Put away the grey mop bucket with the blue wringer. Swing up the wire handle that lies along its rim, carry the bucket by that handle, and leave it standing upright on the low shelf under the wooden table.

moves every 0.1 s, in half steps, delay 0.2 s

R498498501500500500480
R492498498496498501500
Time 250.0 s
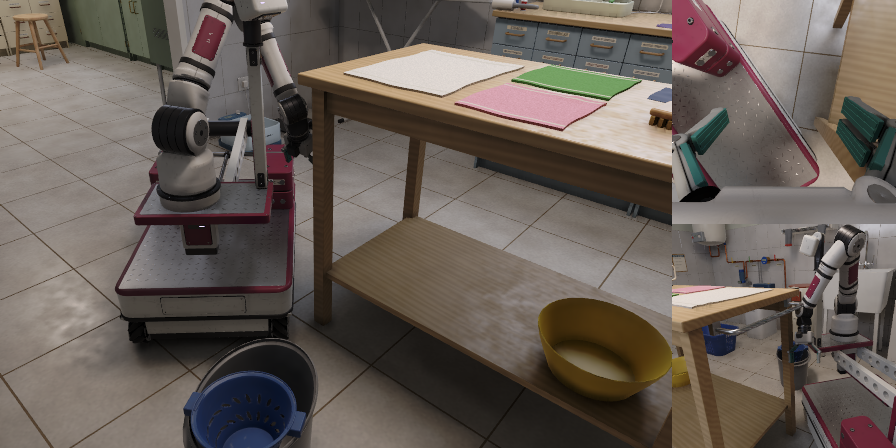C530 R477663620511590542584514448120e428534615

R482498495491492501460e480500509
R473498492485488503467e469498512
R462500490479484505472
R455500487473480504500
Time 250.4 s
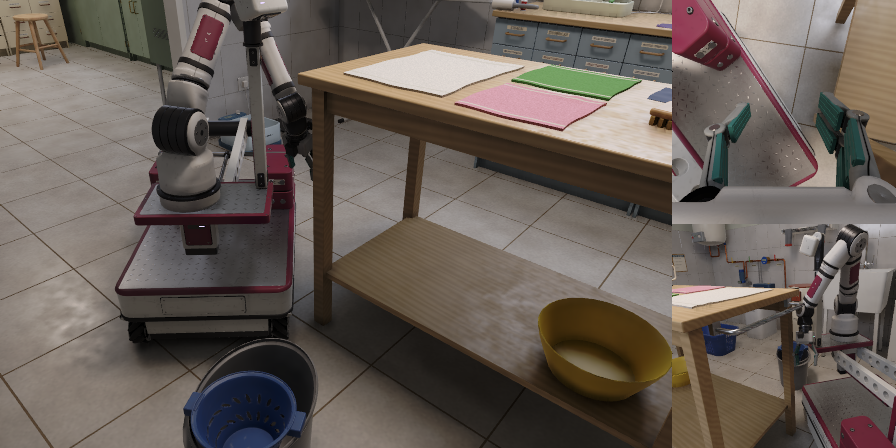C530 R474663618508593537586512451069e424533616

R451500485471478503500
R450496484470478502500
R451492483468480503500
R450486481467482501500
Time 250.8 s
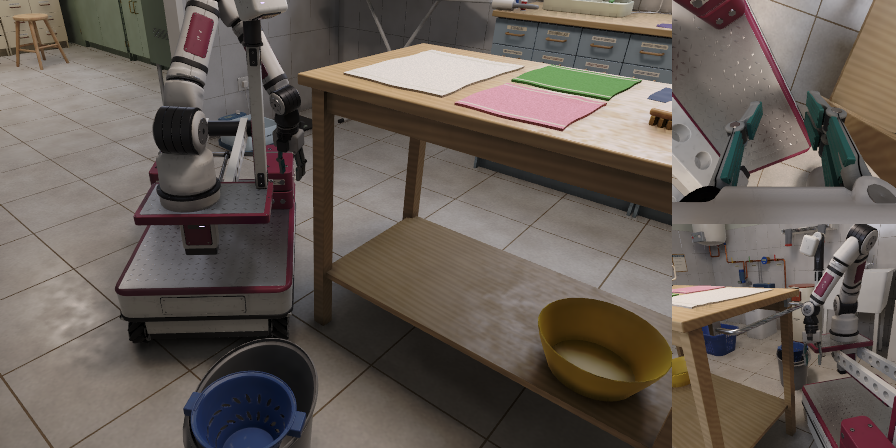C530 R463663615501598518593505464051e413531616

R452480480466484499500
R456460482466492497500e394510508
R466438482471502493500
R467418484477512492500
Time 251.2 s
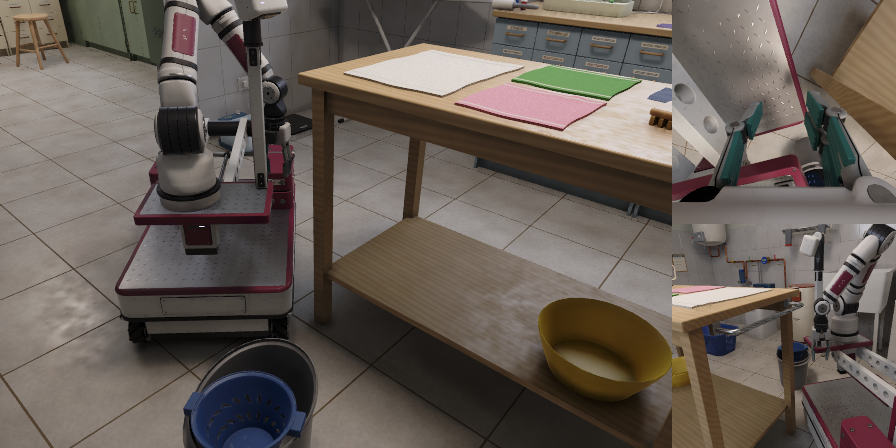C530 R454658610502600493596497474051e393532618

R470406489486524490500
R473400492494534487500
R471398493500536486500
R468402493503536486500e392542475
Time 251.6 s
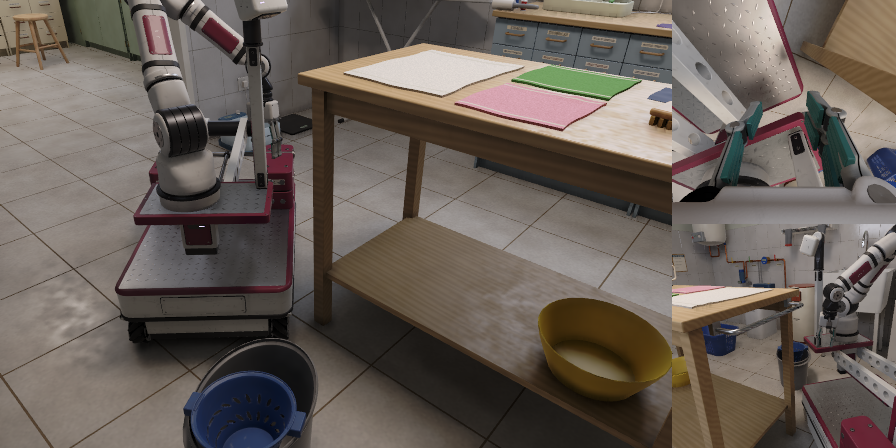C530 R447639607508598482590485460051e367534611

R464408491504534485500
R462408490504534485500
R459414487506534484500
R458418485507534483500
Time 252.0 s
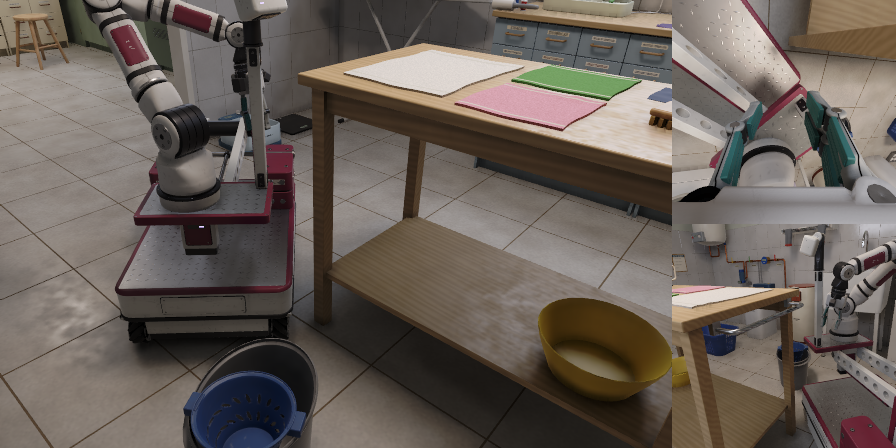C530 R440618605515597483575477437051e345544605

R459422482510532483500
R461426478512532482500
R462430477514530481500
R466436475516528481500
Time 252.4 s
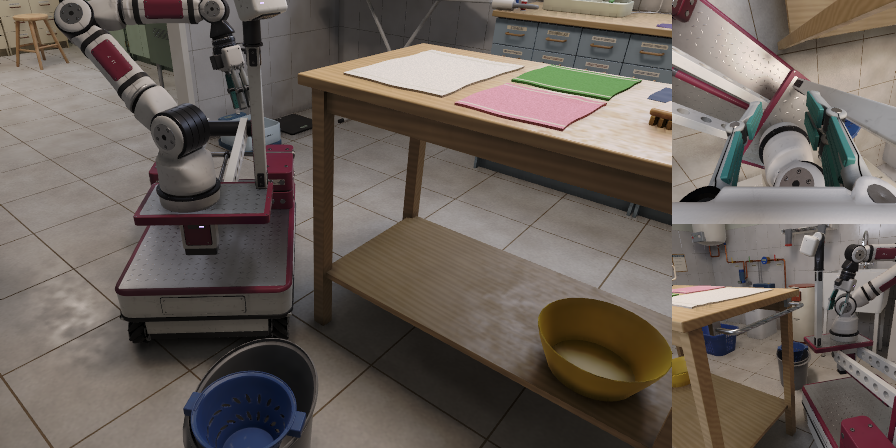C530 R431601600526596486553474419051e330558601

R469440473520528484500
R472444471521528485500
R477450470523526484500
R481456469524524486500
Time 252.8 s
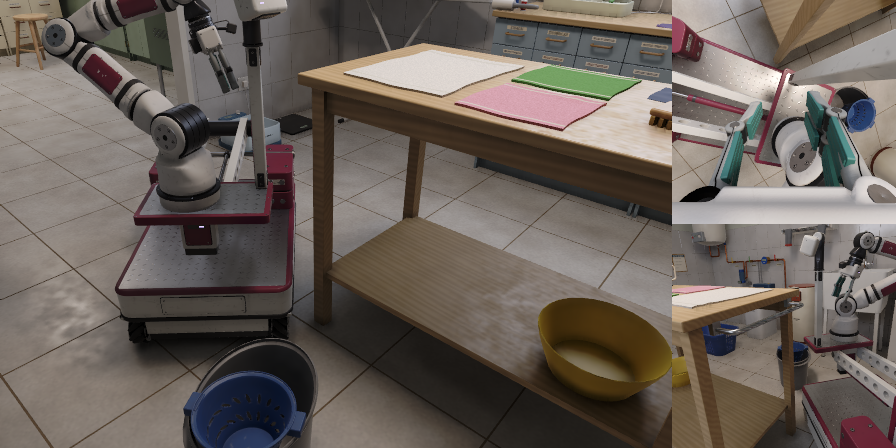C530 R424588594536593494532482407051e322567599

R484460467526522489500
R489464466529522492500
R493468466531522496500
R498472462532522497500
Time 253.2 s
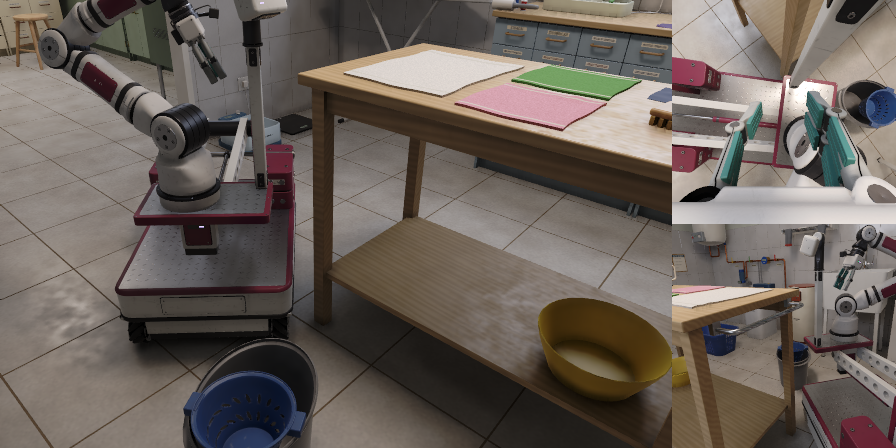C530 R421580586544589506514500401051e320570598

R502476460530520498500
R506482459530520501500
R510488459531520506500
R514492456530520508500
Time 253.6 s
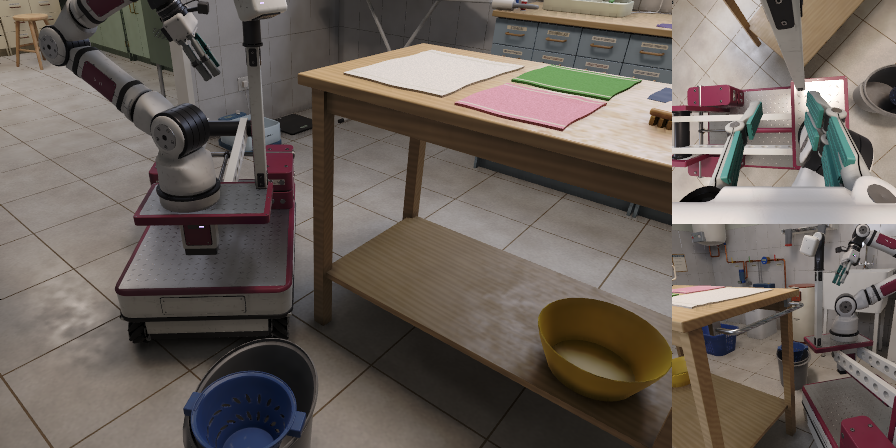C530 R421575577547586521499525403051e323565597

R520496455531520510500
R523502452530518511500
R527510447527520515500
R532516444526520516500
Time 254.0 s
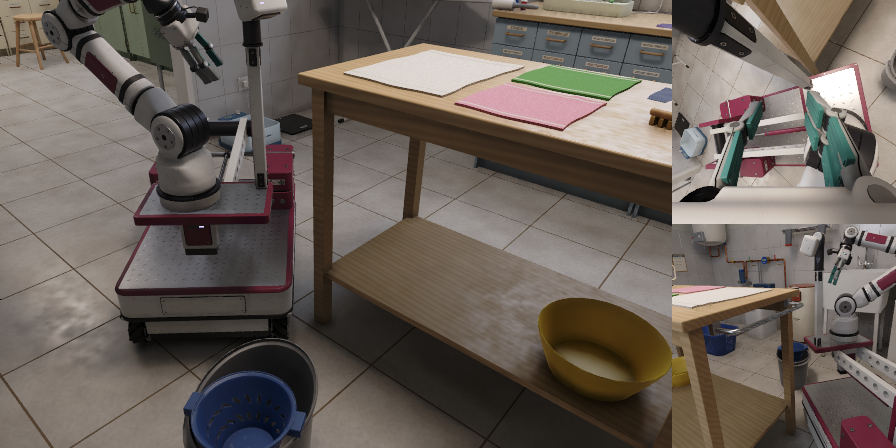C530 R424574568545583533484544412051e328556595

R536524443524520517500
R540532438523522518500
R543542432522524521500
R546552429518524522500
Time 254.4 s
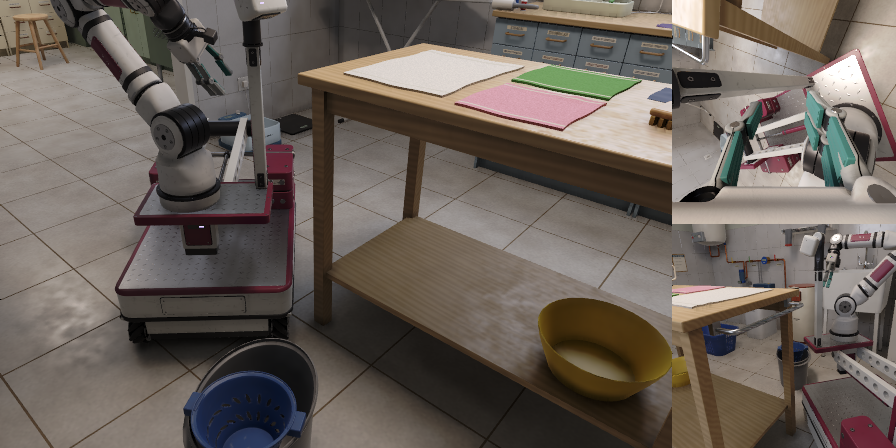C530 R433580554540580545463559428051e344535586

R545562428514524520500e596432438
R540568428511524516500e597444436
R536574429510526515500e602452437
R531576432506524513500
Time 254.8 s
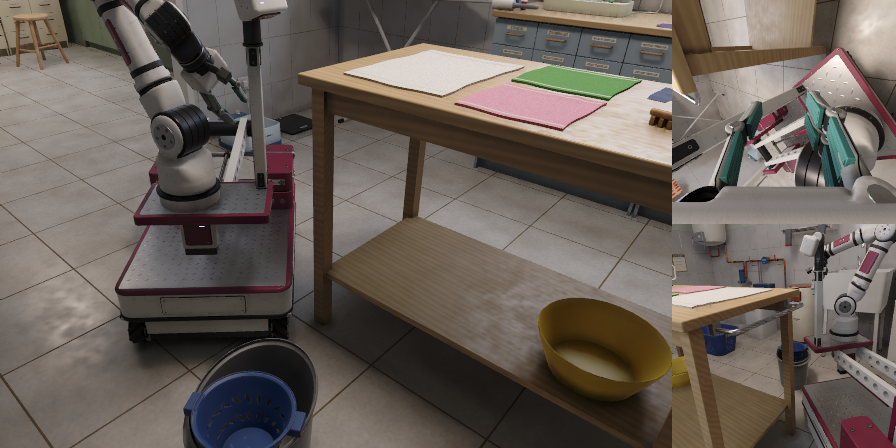C530 R442594537536579549442560445051e367520572

R527582433504524509500
R520584435503524508500
R513584435502524506500
R508588434501524504500
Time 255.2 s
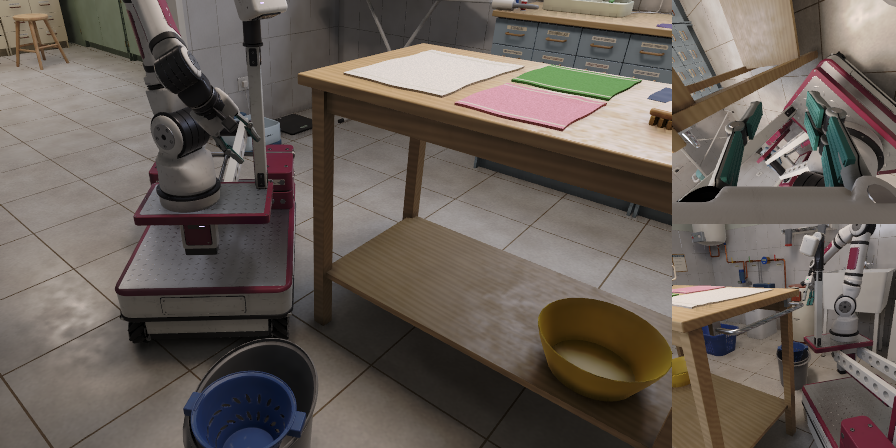C530 R448612523539579547429558460051e392513558

R502588436499524503500
R496590437500522500500
R489588439498522497500
R485588440498522497500
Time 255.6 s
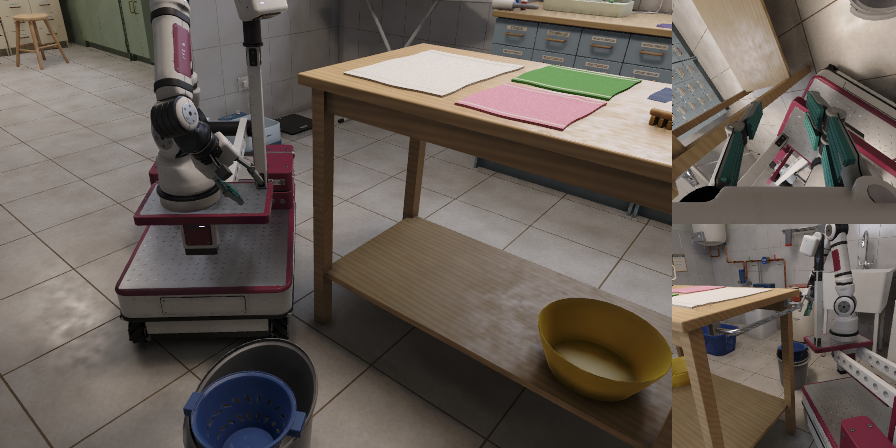C530 R449630510544579542422557473051e413514545

R480590439497524495500e569562389
R476588441497524495500e551570387
R472588442495522493500e528576386
R467586442494522492500e507580388
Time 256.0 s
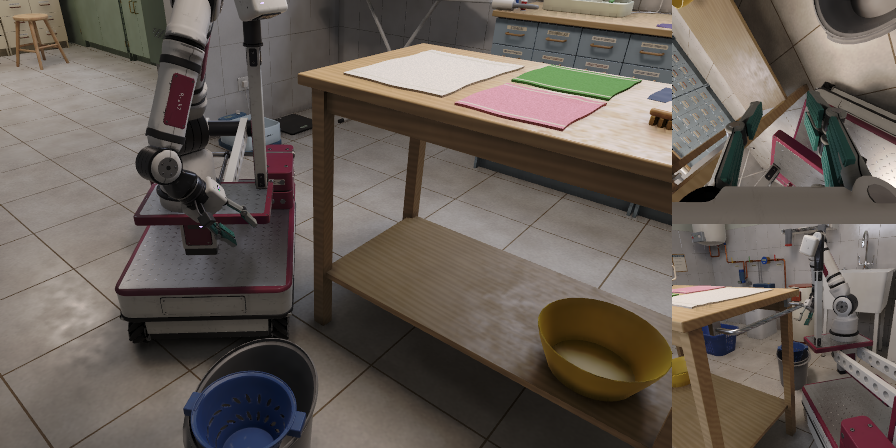C530 R445652495554578533421560489051e434530515

R464584445494522492500e492582394
R460584445493524490500e477586397
R458580446492524491500e464588406
R454580444490524490500e454590413
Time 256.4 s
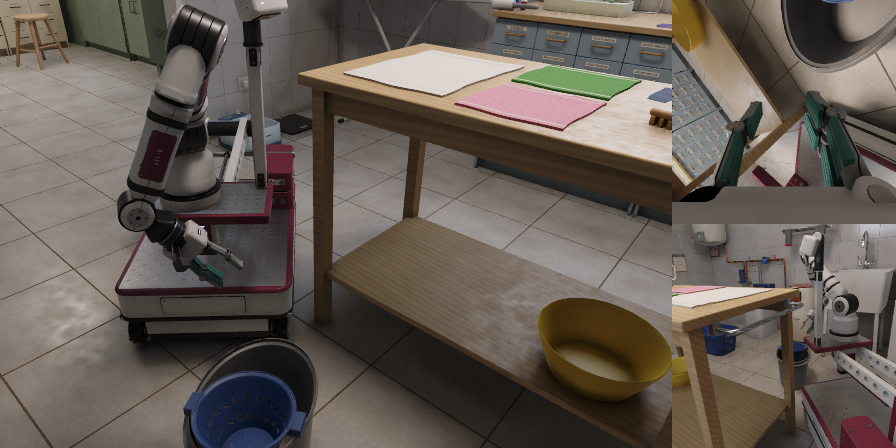C530 R437672483563575521424565500051e433549491

R450582445490522490500e444594419
R448580446489522491500e438594431
R448576449486524490500e433590442
R449572450486524490500e428588452
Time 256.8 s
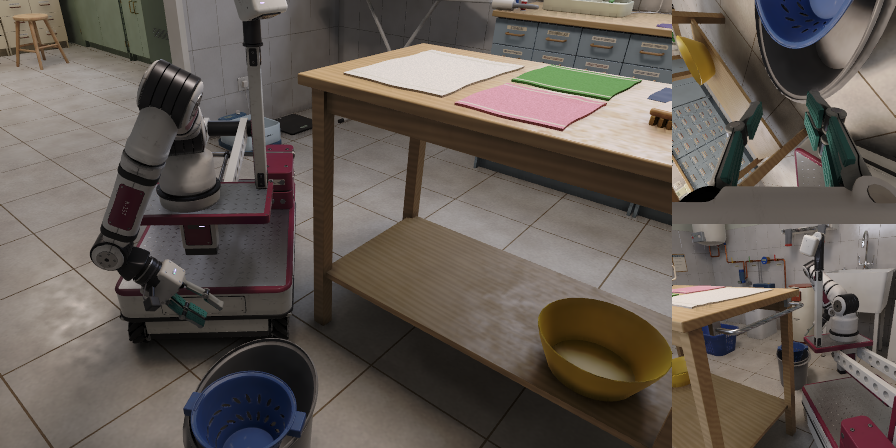C530 R427691470571570505429570508051e422569473

R452562455487522492500e434578465
R461548464491516494500
R470534474492512496500
R480522482493510497500
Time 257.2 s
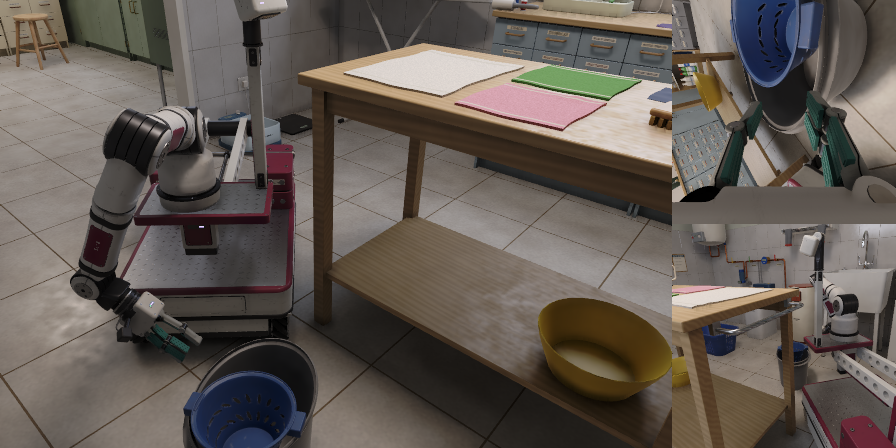C530 R416705461575566489436576513051e408586465

R492508491
hold
hold
hold
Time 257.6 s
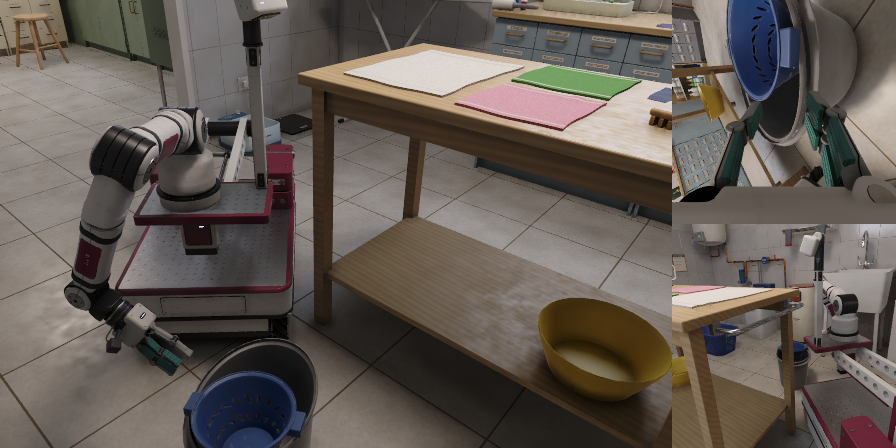C530 R414709458575564484437577514051e404590463

hold
hold
R501494502
R501492502
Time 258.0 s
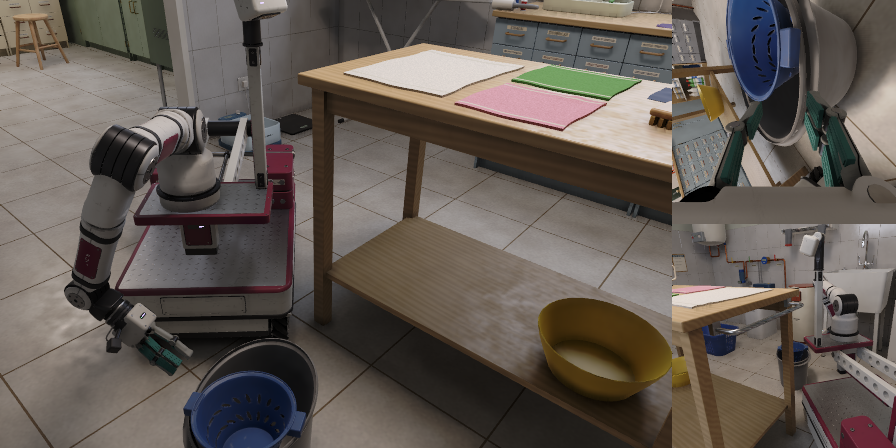C530 R414709458575564484437577514051e405590463

hold
hold
R504520499499500498500
R507544500498500494500
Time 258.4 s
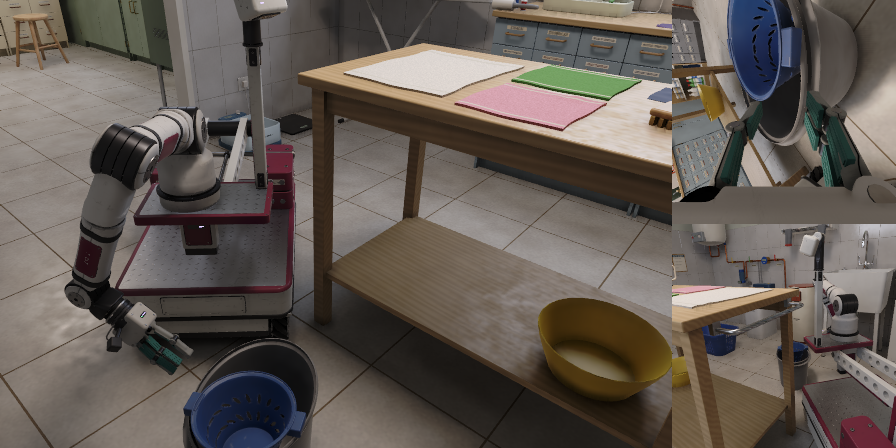C530 R414708459575564484437577514051e405589464

R509562503499500491500
R510566500498500490500e482582491
R516560499496500491500
R518550497497500492500
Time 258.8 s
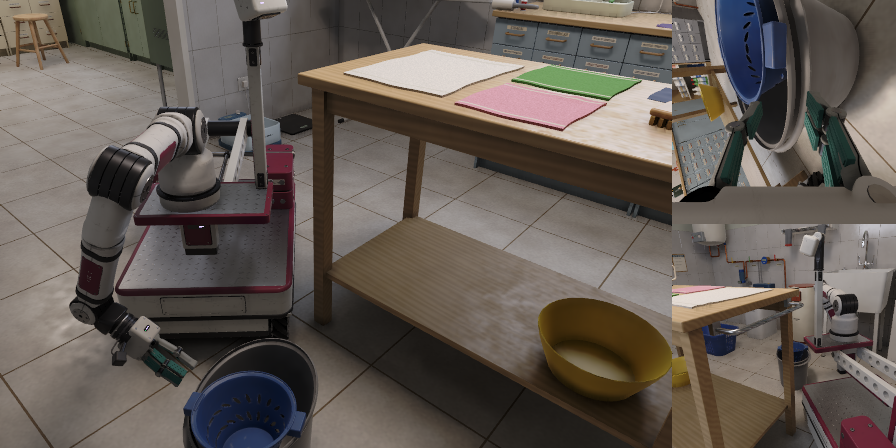C530 R416721458579559484442581513051e401604461

R524532496
R527516496
R525504495
R518496495
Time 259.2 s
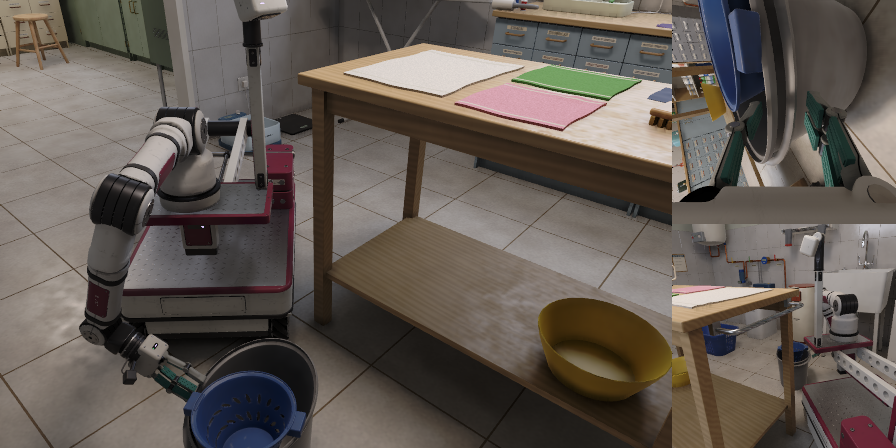C530 R421730458581556483445583512051e401613461

R510482498
R503470501
R500456500
R503446501499500498500
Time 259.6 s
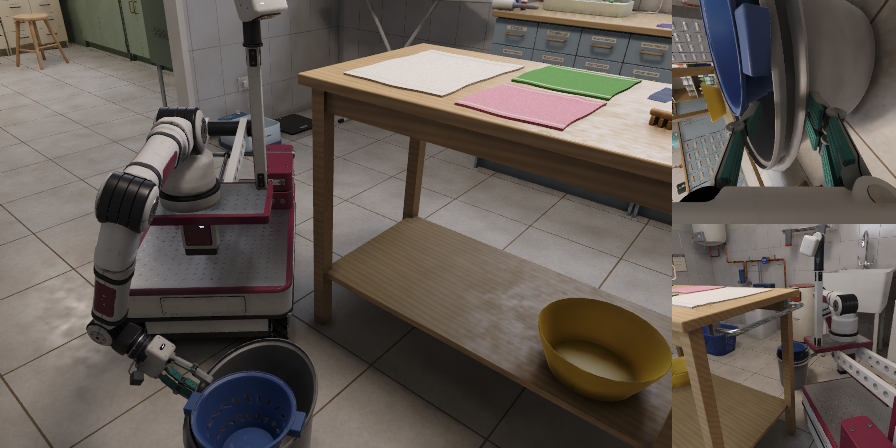C530 R424727457581556483445583512051e403610461

R507442500
R513444498499500498500e518454505
R527444493501500497500
R540444492499500496486
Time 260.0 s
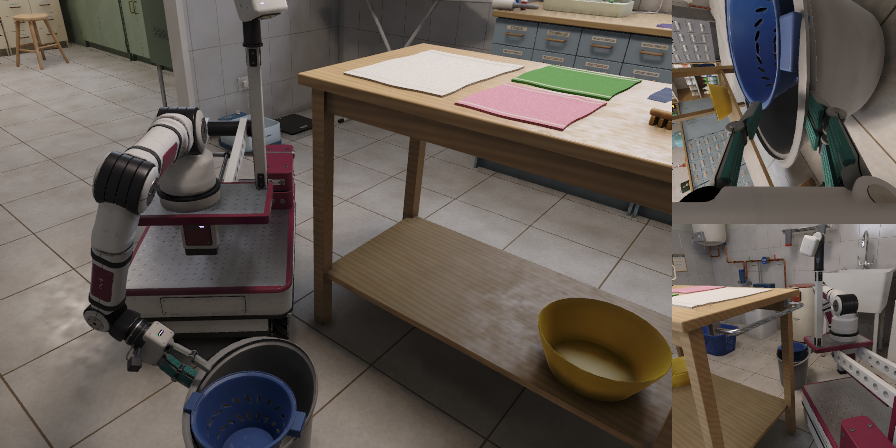C530 R425716457581556482445583511052e405599462

R551448489
R554452487499500496480
R561454487498500494500
R561460487498500494500
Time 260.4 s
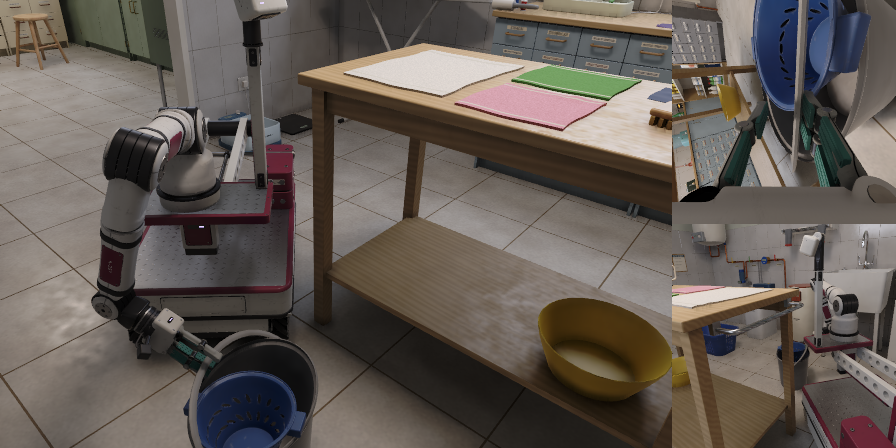C530 R435705454582554482447584511027e411588464

R567466485e538474513
R572470484499500496500e544478514
R567478485
R552488488499500498496
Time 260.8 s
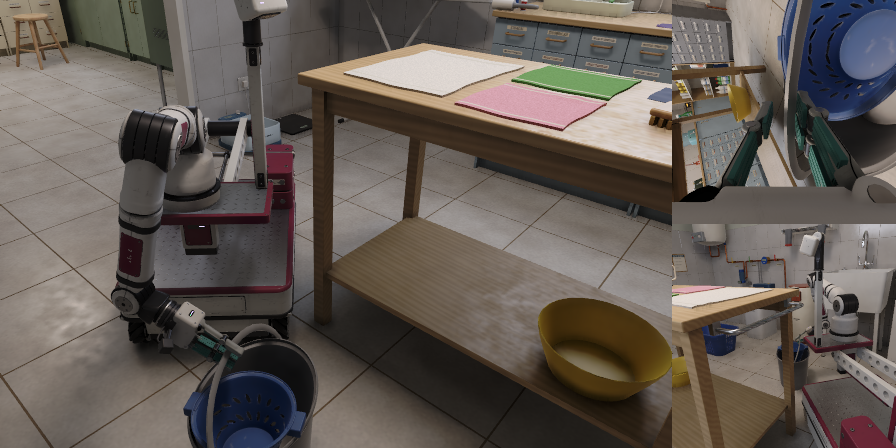C530 R450698451584551482450586511026e419581467

R536496492
R519500496
R506500501
hold
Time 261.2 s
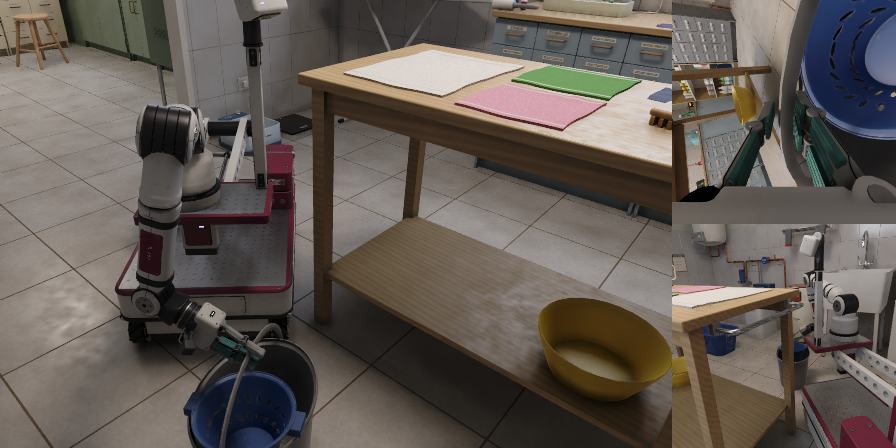C530 R459697449585550482451587510022e424581469

hold
R500496500500500500478
hold
hold
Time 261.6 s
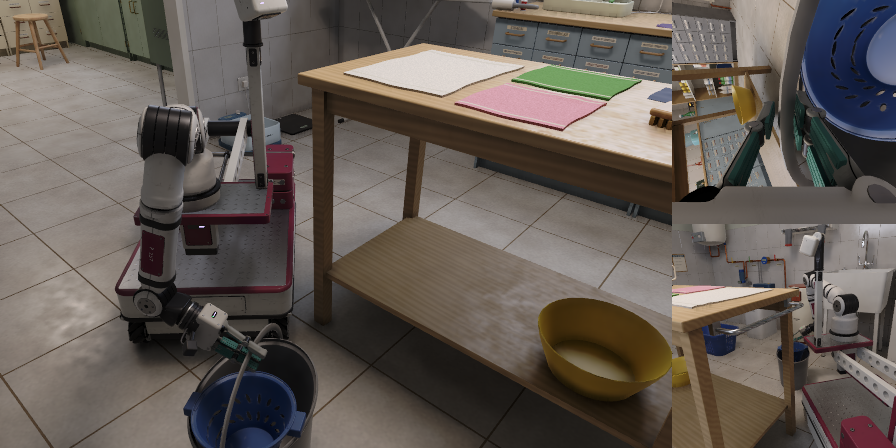C530 R459698449585550482451587510021e424581469

hold
hold
R498484501
R498476501
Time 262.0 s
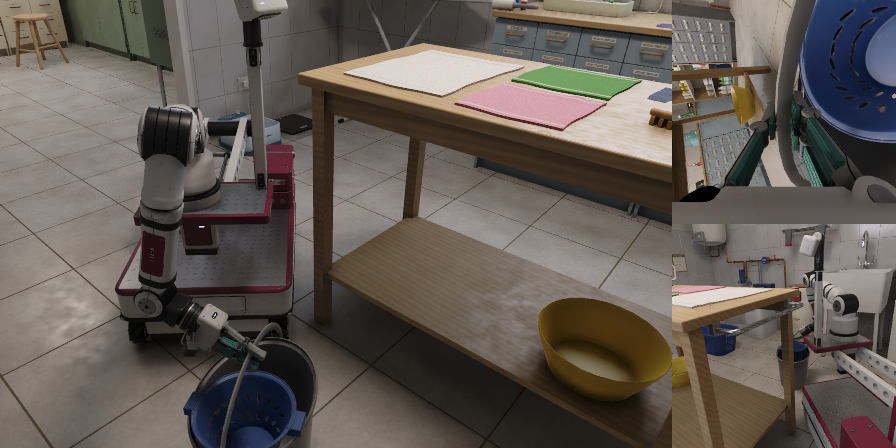C530 R459698449584550482451586510014e424581468

R497464499
R498452501
R500448500
R500452500
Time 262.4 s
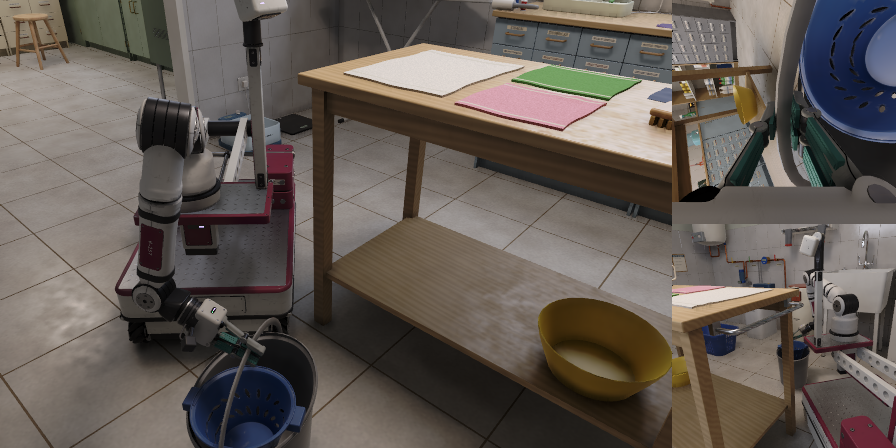C530 R459692449584551482451586511014e424575471

R498470501
R498486501
hold
hold
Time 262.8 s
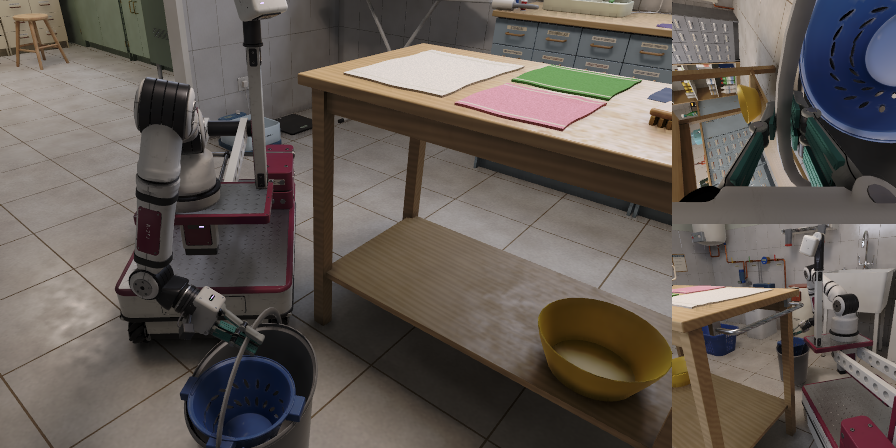C530 R459686449584550482451586510014e423570473

R508480512
R520466522498496501500
R533454533500492500500
R538446541499490498500e524458532
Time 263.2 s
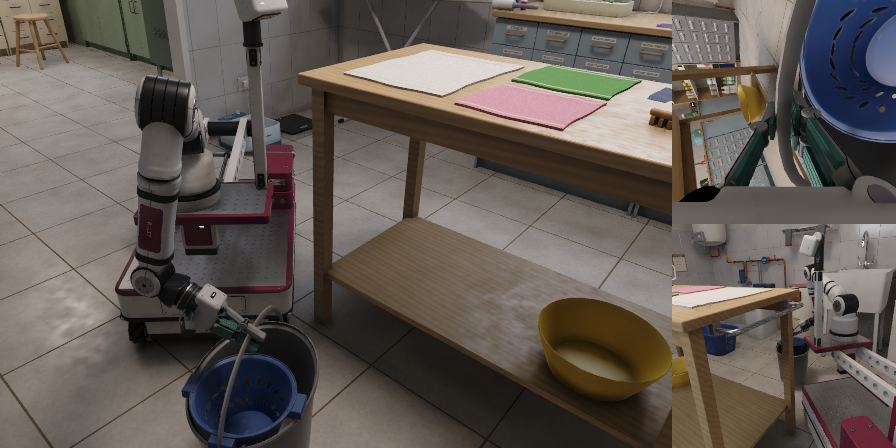C530 R461684452584551483450586510014e425567475

R549436554499486498500
R555430559499484498500
R559428561498484497500
R560428563498482497500
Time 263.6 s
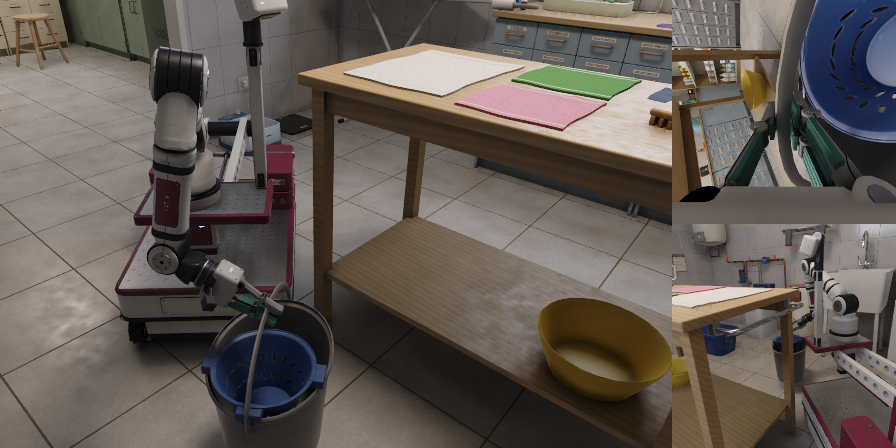C530 R470673461586551490450586506014e429558481

R560432566499480498500
R561434567499480496500
R561436567498482494500
R562440569499480496500
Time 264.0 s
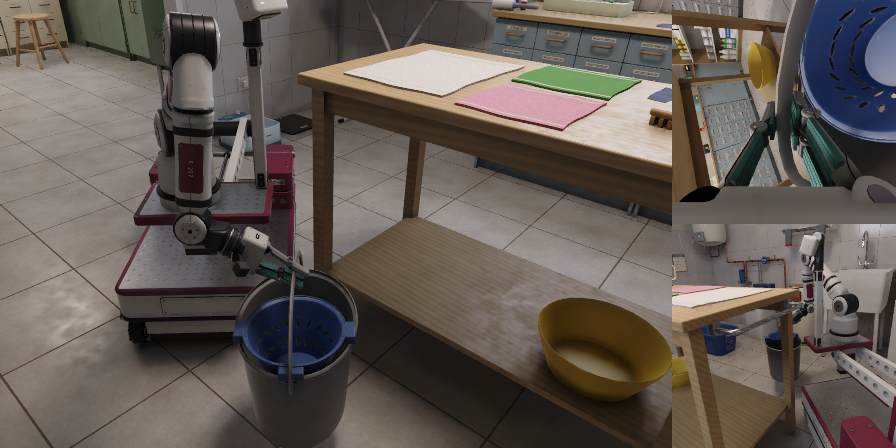C530 R485658477587549503451587498014e433542497

R565442569499480496500
R566444571499480496500
R565448572498480494500e519476548
R562454572498480494500e521484544
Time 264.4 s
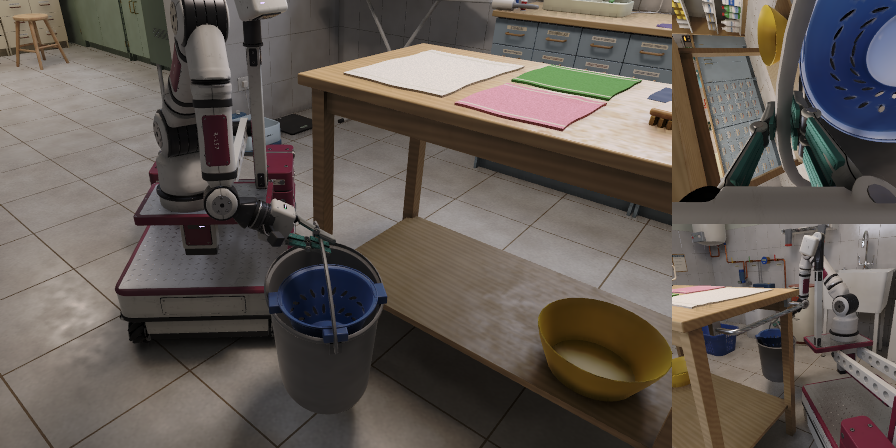C530 R500647493586547517453588492014e436534508

R566458574500480493500e517488535
R568460577501478494500e516494530
R568464577500478493500
R568470577500480493500
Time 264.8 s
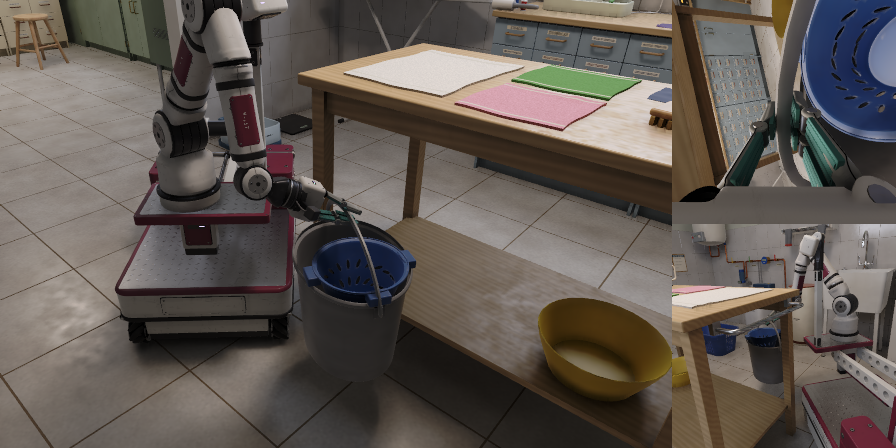C530 R514639509584544531458590485014e440531517

R567474580502480492500
R566478578504480492500
R570482580504478492500
R570486580503480493500
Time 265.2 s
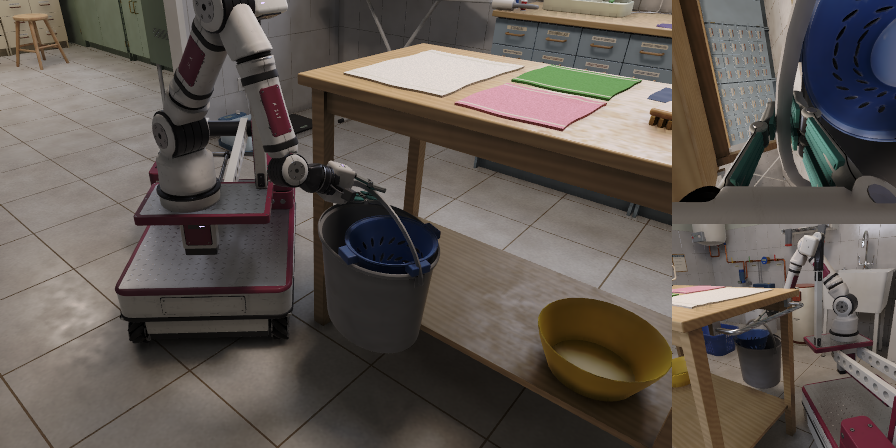C530 R529635527580540545465592481014e446532521

R566492578503482493500
R569494581503482491500
R566500578504482492500e556536510
R567502580504482492500e556538515
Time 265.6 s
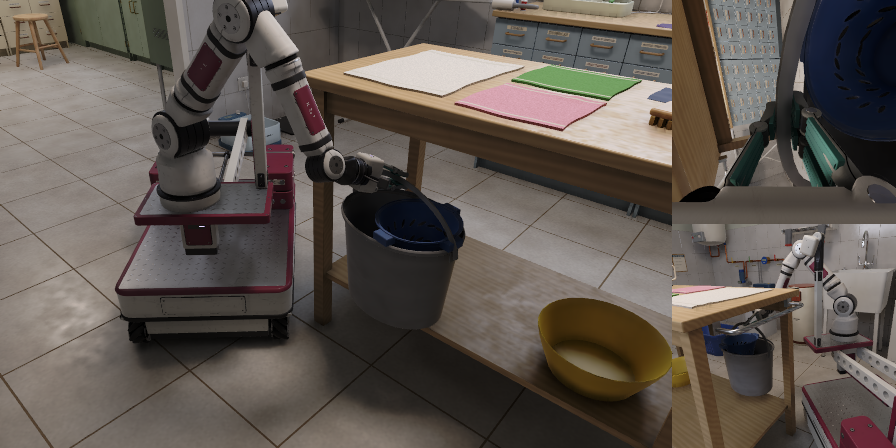C530 R545634545574535558473594479014e456538523

R564504578504486495500
R558506569504490495500
R552504561504490495500
R544506552504492495500
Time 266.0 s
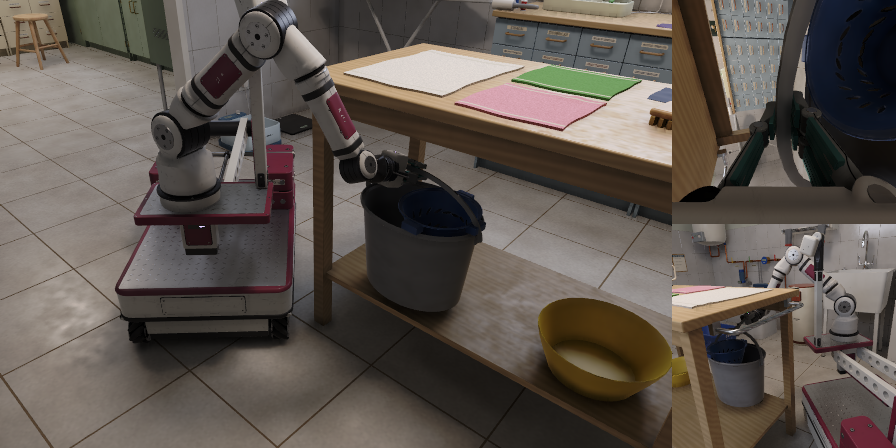C530 R557636560568531566478595478014e465544525

R535506544502496496500
R527504532
R518506522502498499500
R511508512
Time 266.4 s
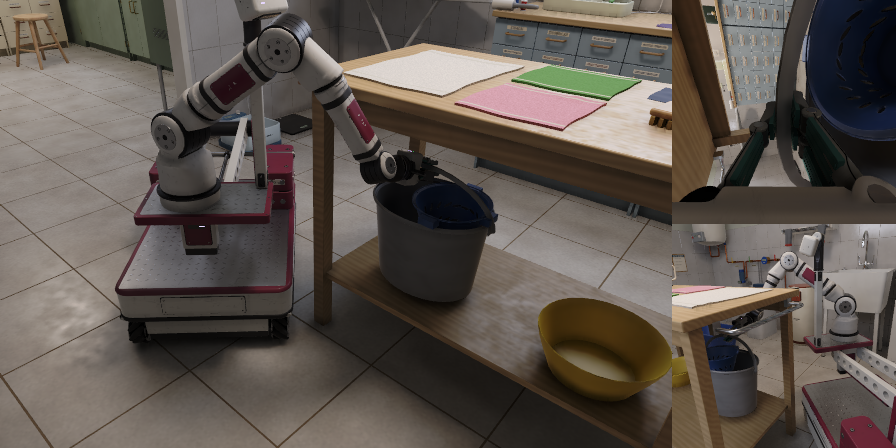C530 R567639571565528570481596479014e473551528

R503508505
R501504502
R498504501
R498502501503500498500
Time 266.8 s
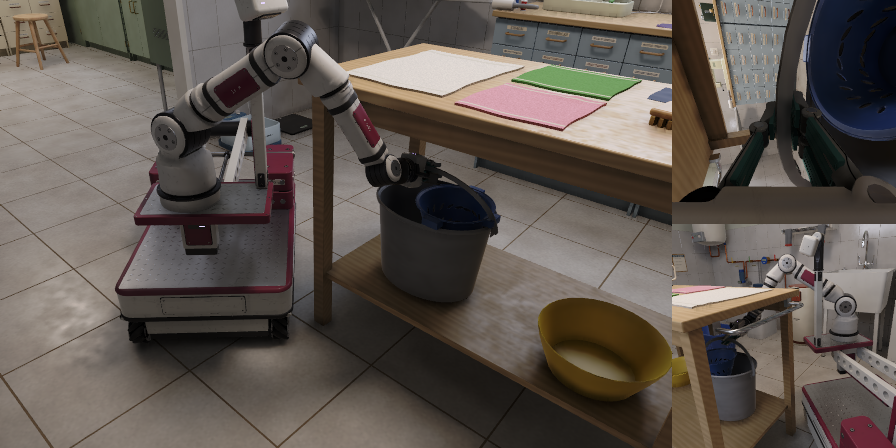C530 R569642573565528571481596479014e476554529

R498496501502500496500
hold
hold
hold
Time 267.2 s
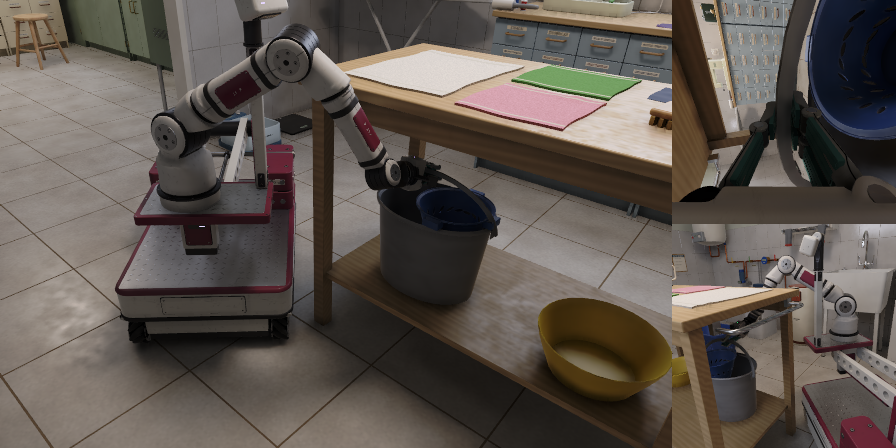C530 R569643573565527571482596480014e477556528

hold
hold
R496492501
hold
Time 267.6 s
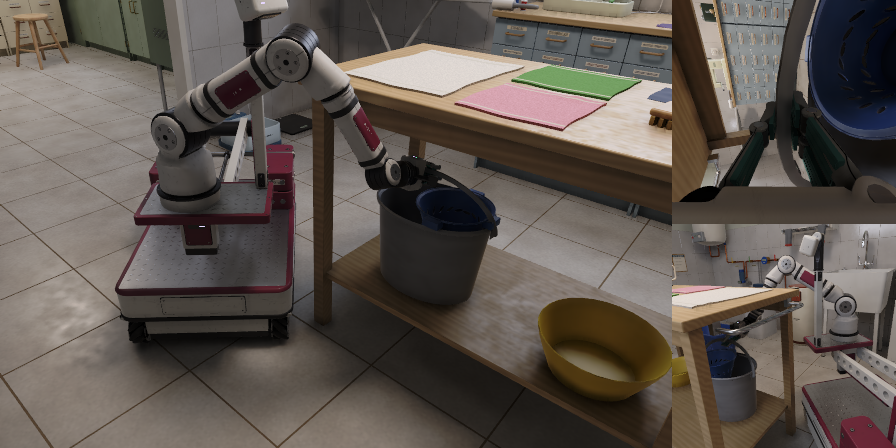C530 R569643573565527571482596480014e477556528

hold
hold
R498494501
R498498501
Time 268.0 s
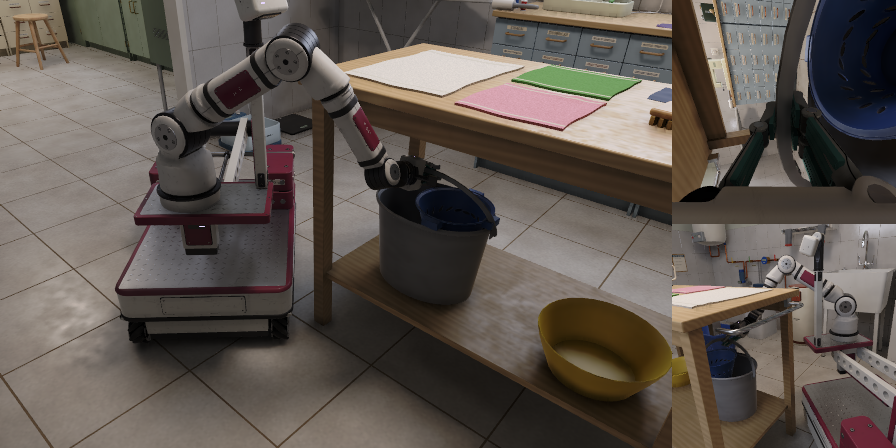C530 R569643573565527571482596480014e477556528

R498500501
R498504501
R498492501
hold
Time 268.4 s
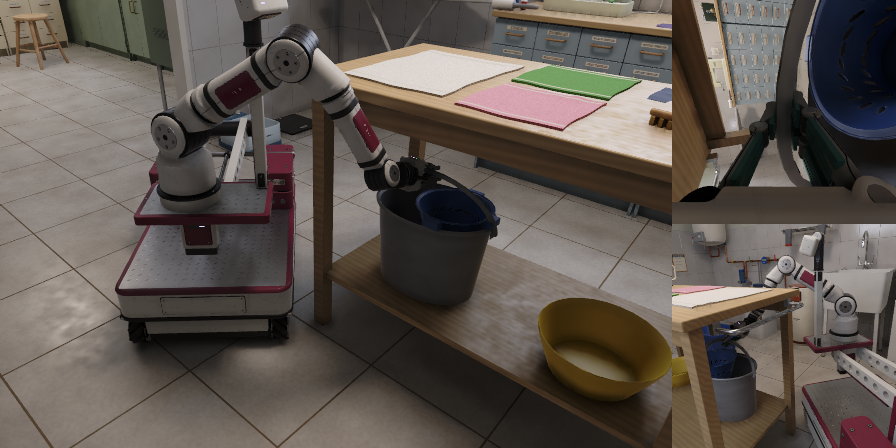C530 R569644574565527571483596480014e477556528

hold
hold
hold
hold
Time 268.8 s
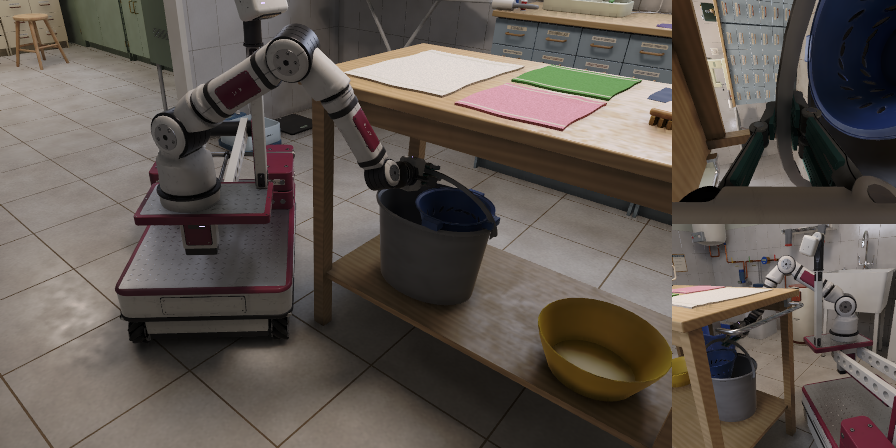C530 R569644574565527571482596479014e477556528

R500496500502500499512
R498498501
R494502495501500502500
R486504487
